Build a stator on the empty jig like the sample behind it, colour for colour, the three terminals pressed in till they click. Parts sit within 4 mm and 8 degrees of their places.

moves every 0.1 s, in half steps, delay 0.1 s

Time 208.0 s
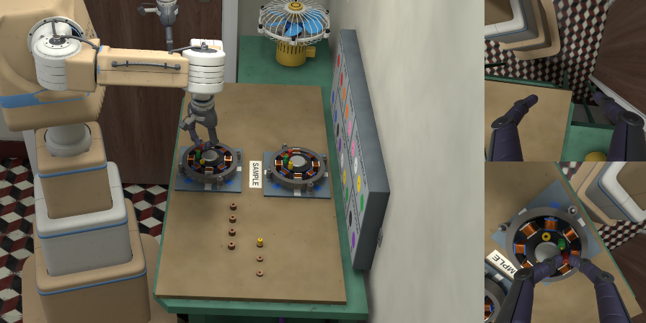C542 R483785589498600508423494564006t500489646i500512646e486690536 L454766684500600500485500599089t500553646i500448647e423671719

hold
hold
Rt500506498i500489496
Rt500502499i500496499
Rt500499500i500501500
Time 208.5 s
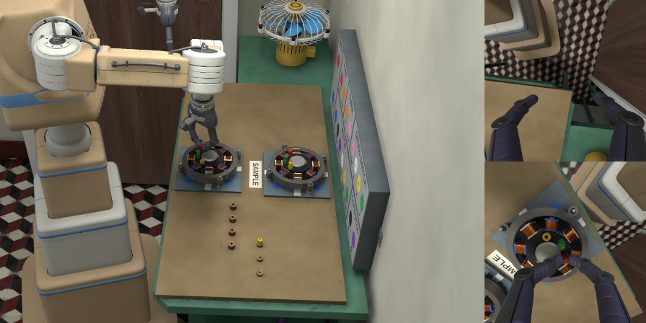C542 R484785588498600508423493564006t500489646i500512646e486690536 L454766684500600500485500599089t500553646i500448647e423671719

Rt500497500i500503500
Rt500496500i500503500
hold
hold
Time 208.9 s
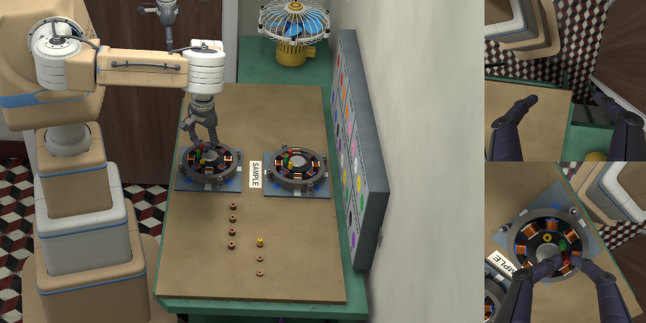C542 R484785588498600508423494564012t500486646i500515647e486690535 L454766684500600500485500599089t500553646i500448647e423671719

Rt500498500
R497496499
R497490499492500497500
R496482502487500496500
R497478504489500496500
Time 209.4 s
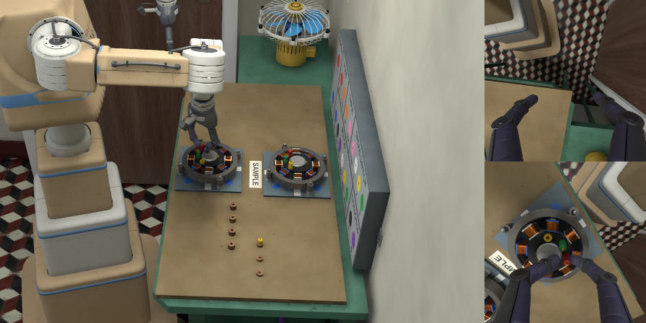C542 R484785588499600505423496564016t500483646i500516647e486689537 L454766684500600500485500599089t500553646i500448647e423671719

R498476501
R499484498
hold
hold
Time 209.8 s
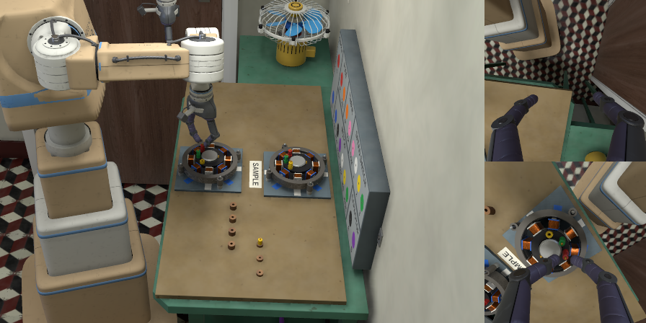C542 R483781589500600501423500564016t500483646i500516647e485686541 L454766684500600500485500599089t500553646i500448647e423671719

hold
Rt500504500i500495500
Ri500494500
Rt500504500i500494500
Rt500504500i500494499
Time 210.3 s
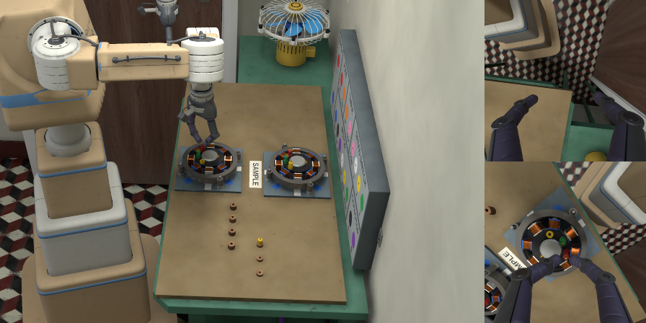C542 R484781589500600501423500564010t500486646i500513647e485686541 L454766684500600500485500599089t500553646i500448647e423671719

Rt500504500i500494499
Rt500504500i500495500
Rt500504500
R497504499t500505500i500498500
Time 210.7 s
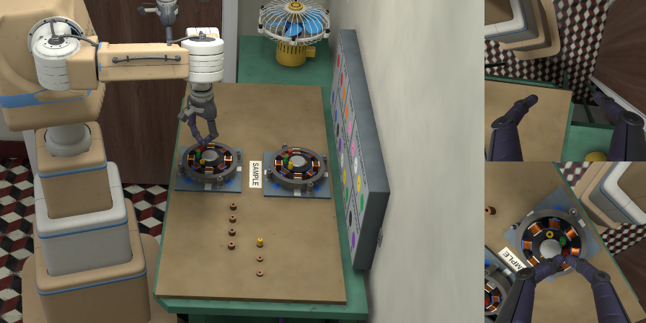C542 R484781589500600501423500564000t500491646i500506646e485686541 L454766684500600500485500599089t500553646i500448647e423671719

R497510499t500510496i500485493
R497514499t500516492i500476487
R498518496t500508495i500485493
R498520496t500504498i500492497
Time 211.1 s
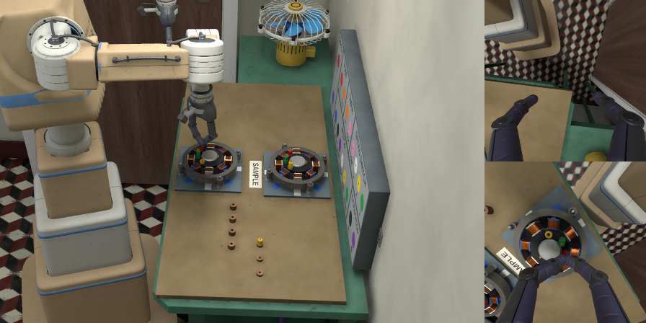C542 R483782589500600501423500564000t500495645i500503645e485687541 L454766684500600500485500599089t500553646i500448647e423671719

R500520496t500503499i500493498
R502512495
R502504495i500493498
R500498496
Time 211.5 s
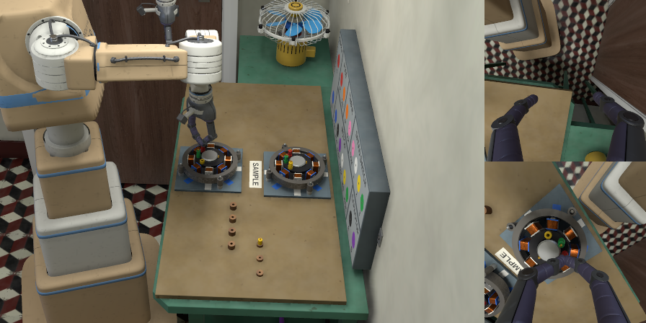C542 R483782589500600501423500564000t500495645i500503645e485688541 L454766684500600500485500599089t500553646i500448647e423672719

R500492496
hold
R498496496t500504498i500491496
Rt500505497i500489495
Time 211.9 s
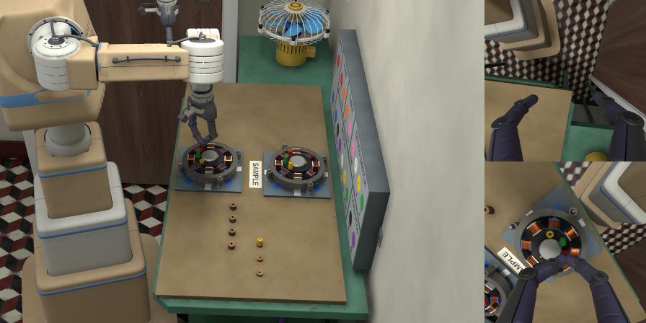C542 R484782589500600501423500564000t500494646i500505647e485687541 L454766684500600500485500599089t500553646i500448647e423671719

Rt500507497i500488495
Ri500487494
Rt500504498i500492496
Rt500496499i500503498
Rt500490500i500511500
Rt500490501i500512501
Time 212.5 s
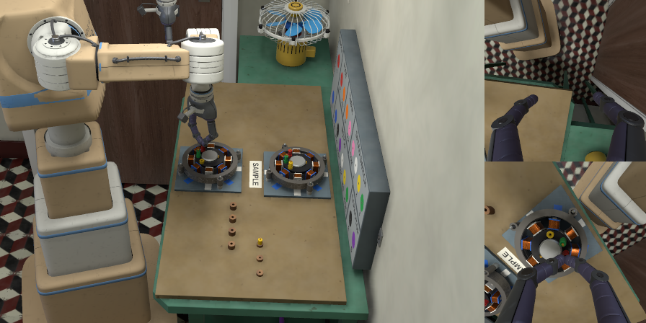C542 R484781589500600501423500564000t500492646i500505646e485687541 L454766684500600500485500599089t500553646i500448647e423671719

Rt500493501
R497496499
Ri500502500
hold
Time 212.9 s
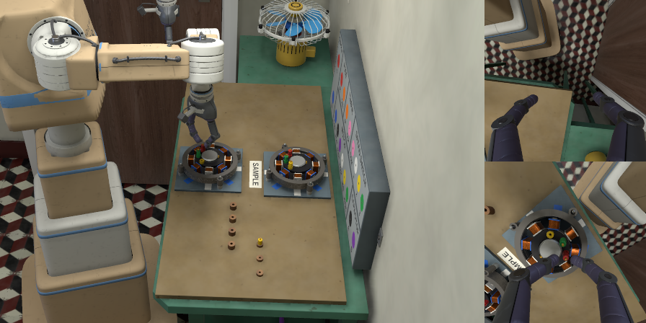C542 R484781589500600501423500564018t500482646i500517647e485687541 L454766684500600500485500599089t500553646i500448647e423671719

R498504496
R498510496e499502507
R498516496
R497518499
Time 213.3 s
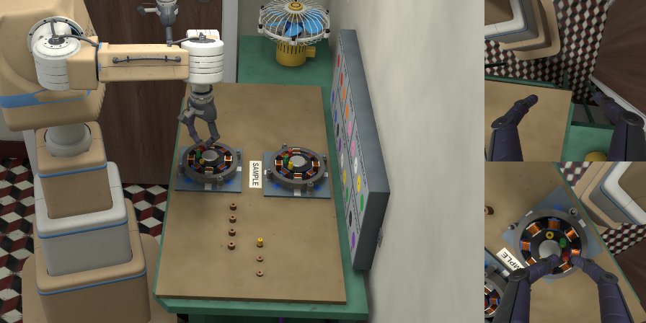C542 R484783589500600500423500564019t500482646i500517647e485687541 L454766684500600500485500599089t500553646i500448647e423671719

R497512499
hold
hold
R498498496t500506500i500495500
hold
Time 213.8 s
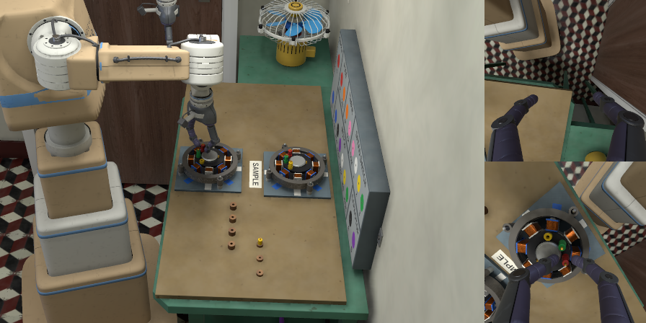C542 R483786589500600500423500564019t500482646i500517647e485689542 L454766684500600500485500599089t500553646i500448647e423671719

Rt500506500i500494500
Rt500506500i500494500
Rt500506500i500499500
Rt500502499i500496498
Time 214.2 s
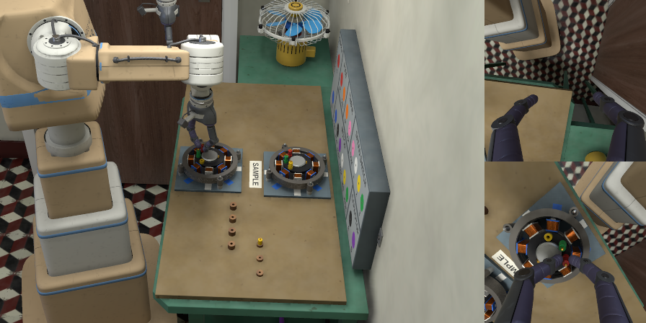C542 R483786589500600500423500564007t500489647i500513647e485689542 L454766684500600500485500599089t500553646i500448647e423671719

Rt500504497i500491496
Rt500507496i500485494
Ri500487495
R497494499t500504498i500493497
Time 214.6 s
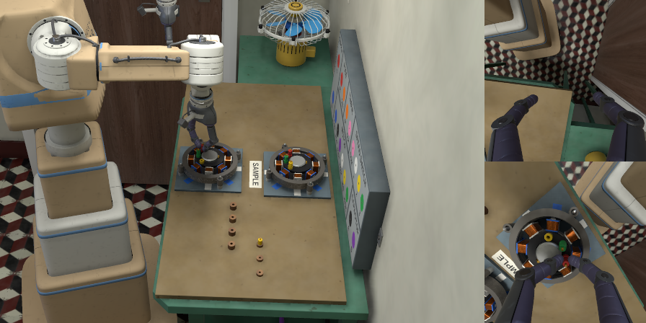C542 R483786589500600500423500564005t500490646i500511647e485689542 L454766684500600500485500599089t500553646i500448647e423671719

R497492499i500495498
R499494498
R499496498
Ri500494498
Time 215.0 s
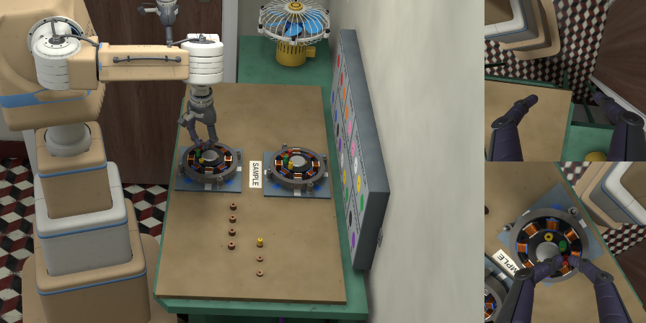C542 R483785589500600501423500564005t500489646i500511647e485689542 L454766684500600500485500599089t500553646i500448647e423671719

hold
hold
R498500496
R498502496
hold
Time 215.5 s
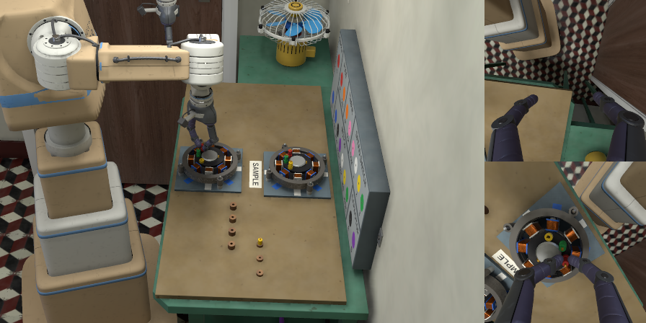C542 R483785589500600501423500564005t500489646i500511647e485689542 L454766684500600500485500599089t500553646i500448647e423671719

hold
R497498499
hold
hold
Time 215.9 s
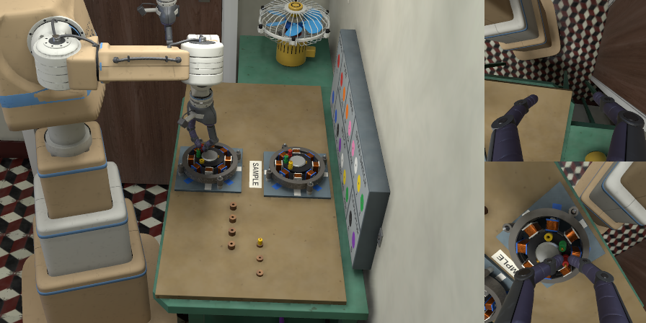C542 R483786589500600501423500564005t500489646i500511647e485689542 L454766684500600500485500599089t500553646i500448647e423671719

Rt500502499i500496498
Rt500501500i500499500
R499496498t500498500i500502500
Rt500496500i500504500
Rt500493500i500507500
Ri500505500
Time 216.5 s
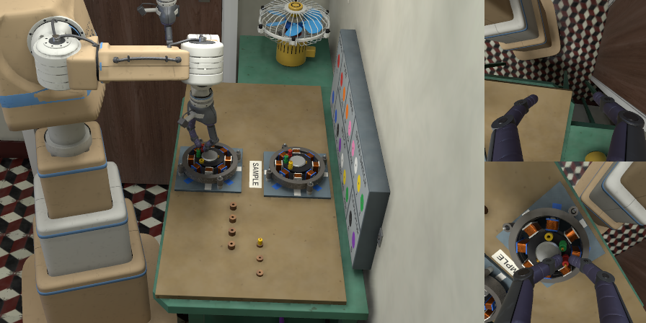C542 R484786589500600501423500564010t500487646i500513647e485689542 L454766684500600500485500599089t500553646i500448647e423671719

hold
hold
R499488494
R503466487
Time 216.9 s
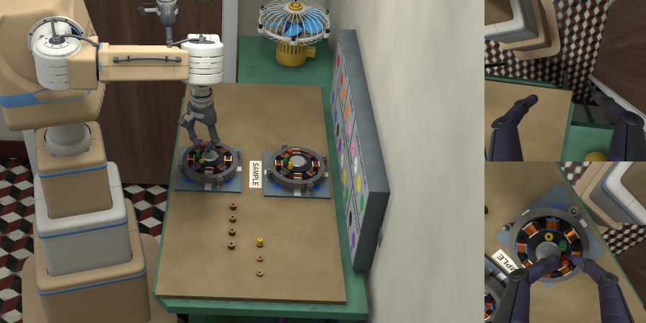C542 R484786589500600501423500564020t500481646i500518647e485689542 L454766684500600500485500599089t500553646i500448647e423671719

R513454469
R530462431498498501500
R546478401498494501500
R555492387500494500500
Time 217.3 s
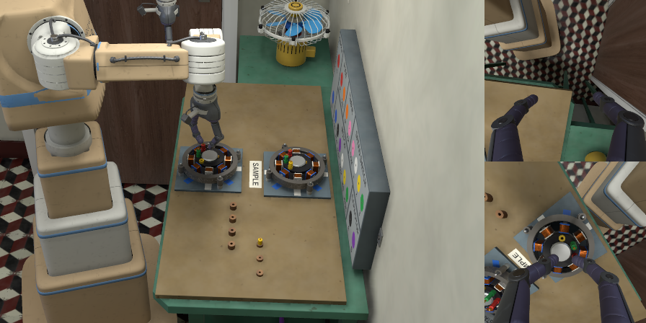C542 R487778581500600500423500564020t500481646i500518647e486683534 L454766684500600500485500599089t500553646i500448647e423671719

R556502385500494500500e492490408
R557508382500492500500e486490415
R556512385500492500500
R558516384500494500500
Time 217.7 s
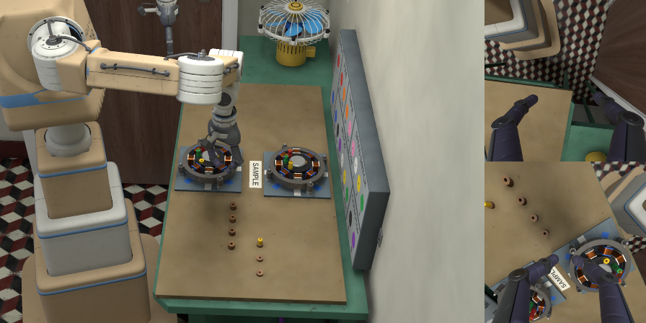C542 R500778556500600501419500559020t500481646i500518647e485681512 L454766684500600500485500599089t500553646i500448647e423671719

R554520385499494498500
R555524387499492498500
R550526399
R543526411497496499500
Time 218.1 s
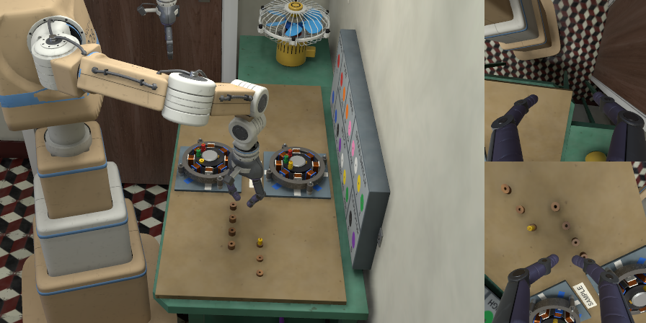C542 R513783531500600501417499555020t500481646i500518647e480683499 L454766683500600500485500599089t500553646i500448647e423671719

R534526429499496498500
R521528456499496498500
R511526477
R503512492
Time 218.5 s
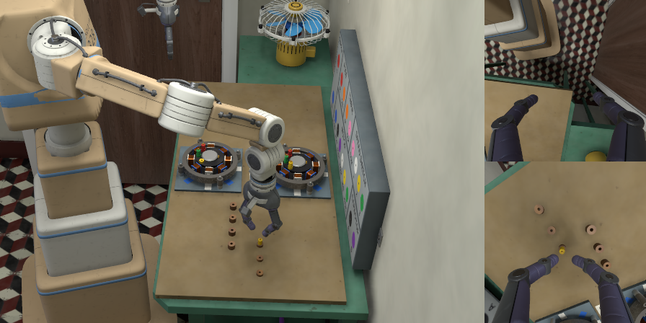C542 R521790515499600501415499553020t500481646i500518647e479687498 L454766683500600500485500599089t500553646i500448647e423671719

hold
hold
hold
hold
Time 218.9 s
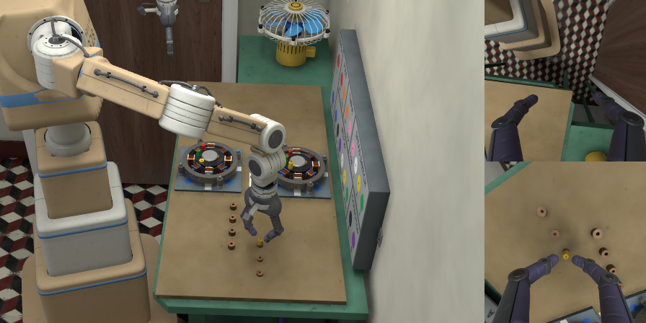C542 R522792514500600500415500552020t500481646i500518647e480689499 L454766683500600500485500599089t500553646i500448647e423671719

R497496504
hold
R497496504
hold
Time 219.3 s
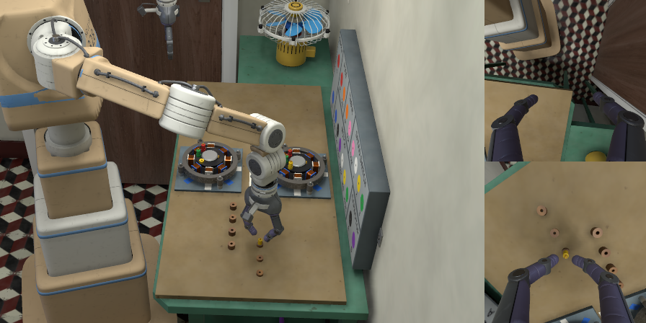C542 R522792514500600500415500553020t500481646i500518647e480689499 L454766683500600500485500599089t500553646i500448647e423671719

hold
R496514502
R496528502
R498524501
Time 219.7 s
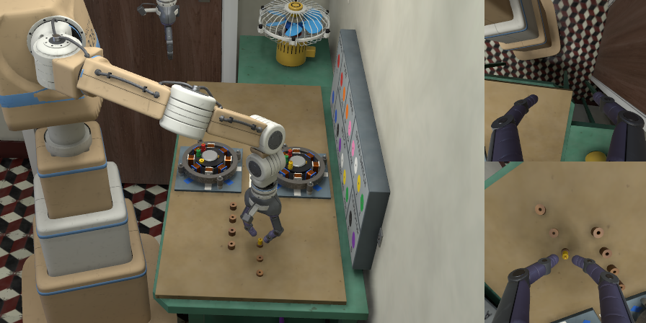C542 R522794515500600500415500553020t500481646i500518647e480690500 L454766683500600500485500599089t500553646i500448647e423671719

R498516501
R496506500
hold
hold
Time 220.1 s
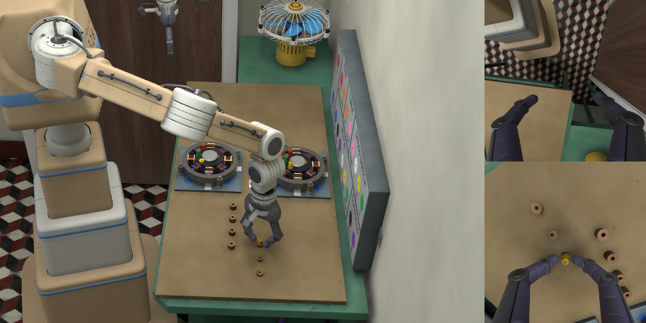C542 R522798515500600500415500552020t500481646i500518647e480693502 L454766683500600500485500599089t500553646i500448647e423671719

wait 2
Rt500506500i500494500
R498496501
Rt500506500i500494500
R496498502t500506500i500494500
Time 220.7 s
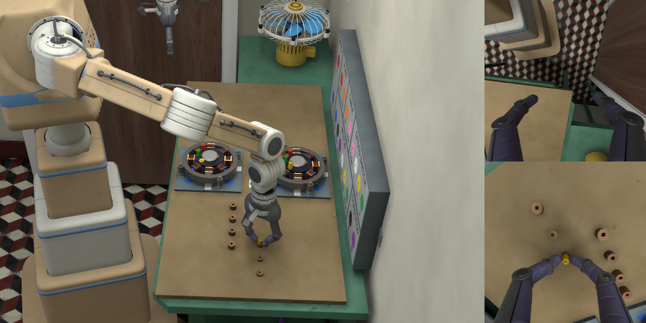C542 R522798515500600500415500552010t500487646i500514647e480693501 L454766683500600500485500599089t500553646i500448647e423671719

Rt500503500i500497500
Rt500503498i500494497
Rt500506497i500489495
Rt500509495i500486493
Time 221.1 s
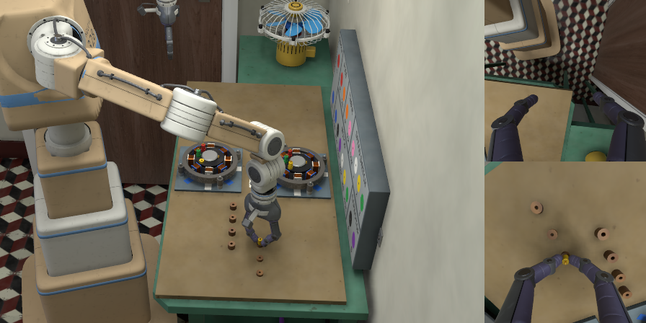C542 R522798515500600500415500552007t500488646i500512647e480693502 L454766683500600500485500599089t500553646i500448647e423671719

R498494501t500509496i500487494
R498490501t500509496
R496490502
R496492500
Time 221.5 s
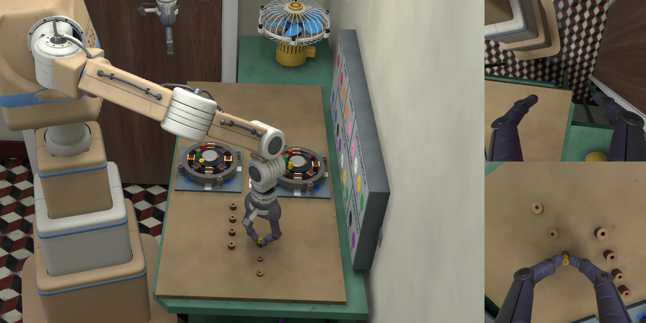C542 R522797515500600500415500552006t500489646i500511646e480693501 L454766683500600500485500599089t500553646i500448647e423671719

hold
hold
hold
R498492501
R498486501
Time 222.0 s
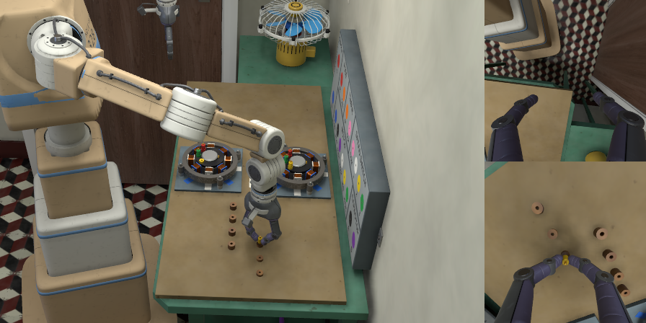C542 R522797515500600500415500553006t500489646i500511646e480692501 L454766683500600500485500599089t500553646i500448647e423671719

R496482500
R495478503
R488466513500494500500
R480456528500486500500
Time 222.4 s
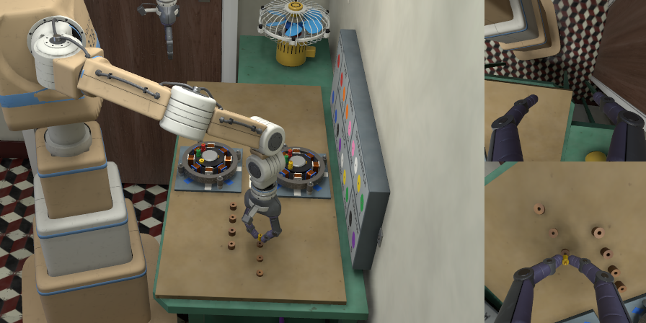C542 R522794515500600500415500553006t500489646i500511646e480690500 L454766683500600500485500599089t500553646i500448647e423671719

R468458547500476500500
R459466565500468500500
R454472570500464500500
R455478567498462501500
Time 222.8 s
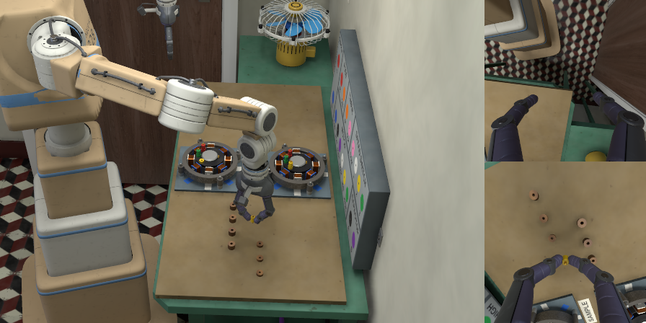C542 R516786525501600500407500537006t500489646i500511646e479684498 L454766683500600500485500599089t500553646i500448647e423671719

R460482563501462502500
R459484561501464502500
R460486558500464500500
R462488557500464500500
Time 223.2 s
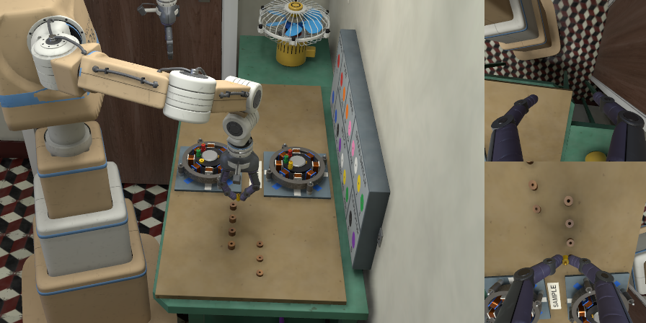C542 R507782539500600500400500510006t500489646i500511646e481682502 L454766683500600500485500599089t500553646i500448647e423671719

R463488556501464502500
R463490556501464502500
R461490560500464500500
R459492561500464500500
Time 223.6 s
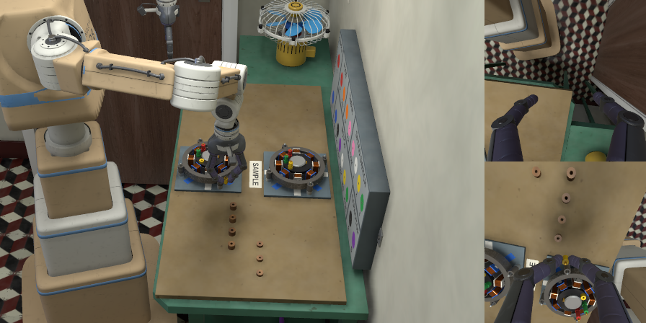C542 R499780552500600500402500482006t500489646i500511646e484680509 L454766684500600500485500599089t500553646i500448647e423671719

R458492564501464502500e511490557
R457494566501464502500e509494563
R455496567500466500500e506502566
R457502566500470500500e505506567
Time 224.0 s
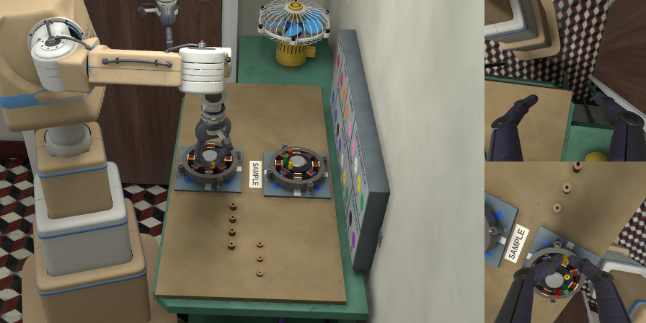C542 R490779566500600500411500455006t500489646i500511646e486679521 L454766684500600500485500599089t500553646i500448647e423671719

R465514551500478500500
R479520529502488499500
R492512511502494499500
R497502499
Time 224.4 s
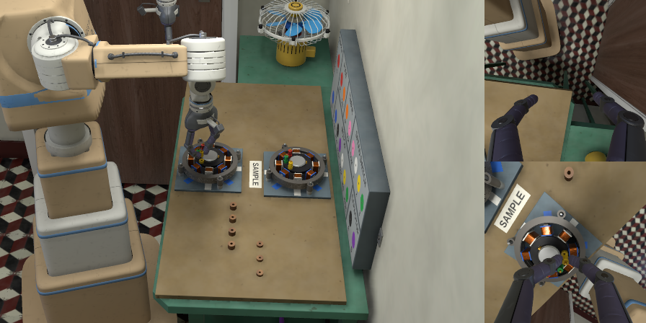C542 R483782578500600500419500441006t500489646i500511646e486682533 L454766684500600500485500599089t500553646i500448647e423671719

hold
hold
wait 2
R498498496
R499500494
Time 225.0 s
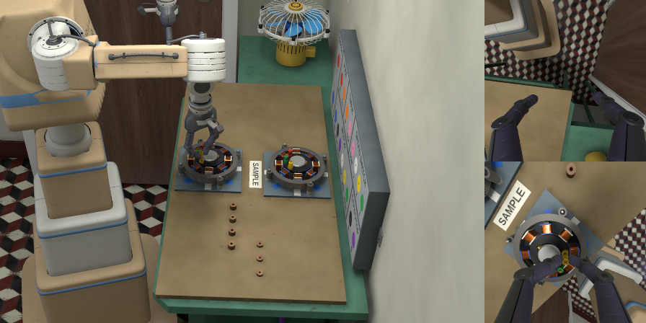C542 R483782578500600500420500440006t500489646i500511646e486682533 L454766684500600500485500599089t500553646i500448647e423671719

hold
hold
hold
R500502500501500502500
R502508499503500505500
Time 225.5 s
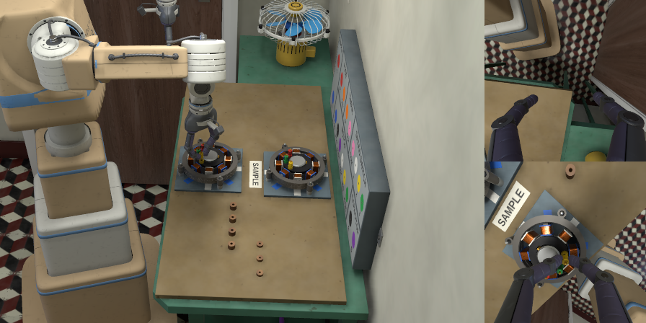C542 R483783577500600500420500440006t500489646i500511646e486682533 L454766684500600500485500599089t500553646i500448647e423671719

R499512498
R499510498
R499506498
hold
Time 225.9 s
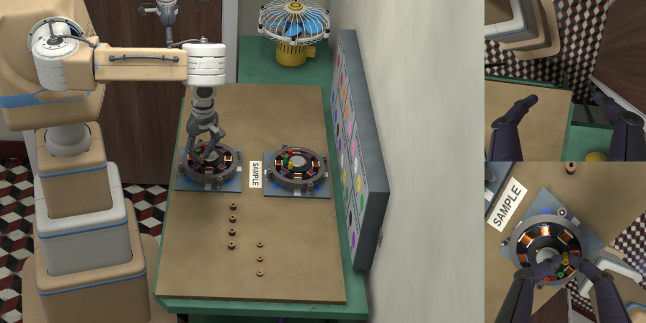C542 R484785577498600501420499440006t500489646i500511646e486684532 L454766684500600500485500599089t500553646i500448647e423671719

R497498499
hold
Rt500507497i500490496
Rt500502499i500497499
R497496499t500499500i500501500
Rt500497500i500503500
Rt500496500i500504500
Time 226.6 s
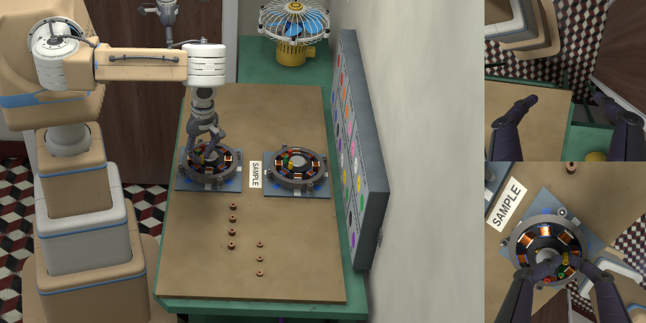C542 R484786577498600501420499440008t500488646i500512647e486684532 L454766684500600500485500599089t500553646i500448647e423671719

hold
hold
Rt500499500
hold
R497490499498500496500
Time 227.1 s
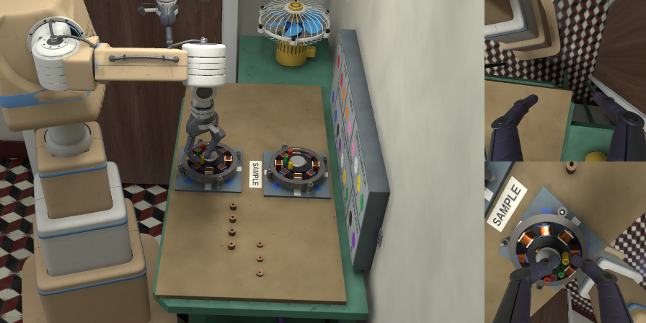C542 R484786577498600501420499440016t500484646i500516647e486684533 L454766684500600500485500599089t500553646i500448647e423671719

R497480499497500495500
R497476499
R497478499
R496486497
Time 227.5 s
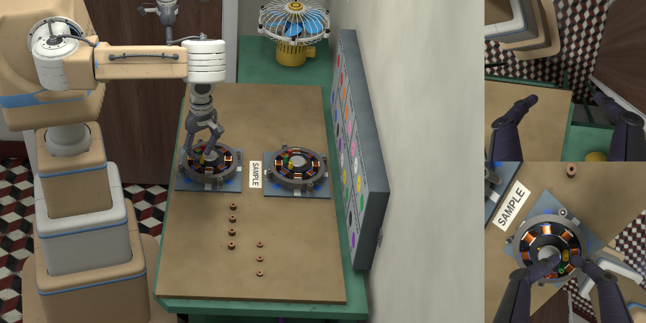C542 R484782578500600500420500440016t500483646i500516647e486682533 L454766684500600500485500599089t500553646i500448647e423671719

hold
hold
Rt500505500i500495500
hold
Rt500505500i500495500
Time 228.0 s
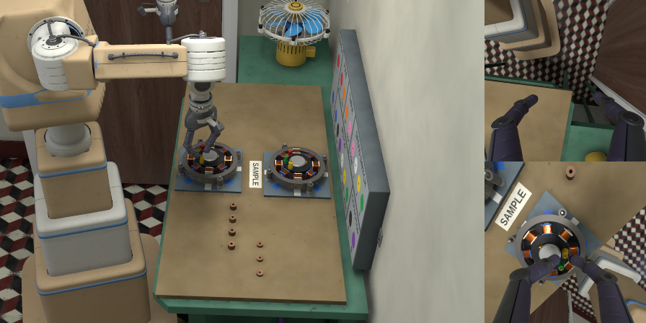C542 R483781577500600500420500440014t500485646i500515647e486681533 L454766684500600500485500599089t500553646i500448647e423671719

Rt500505500i500495500
Rt500505500i500495500
Rt500505500i500495500
Rt500501500i500498499
